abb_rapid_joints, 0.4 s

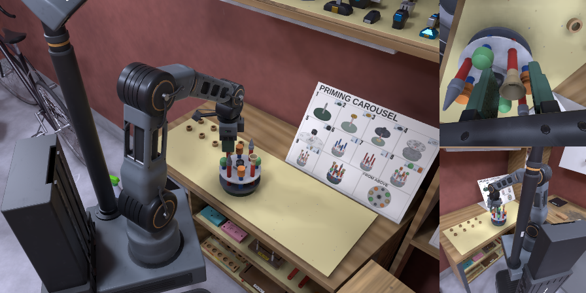R joints -39 4 120 1 55 55, 337 224 156, -1 1 -100, 29 96 0, 37. Torso joints 531. Base. Camera 79 -675 922, 19 74 -64, 97 -26 -2
MoveAbsJ [-38.7,4.1,120.4,0.7,55.5,55.3], vmax, fine, tool0;
g_MoveTo 37.4;
Set_torso [531.1];
Set_base [0.0,0.0,0.0];

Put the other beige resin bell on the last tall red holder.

MoveAbsJ [-38.7,2.7,119.0,0.6,58.2,55.3], vmax, fine, tool0;
g_MoveTo 37.9;
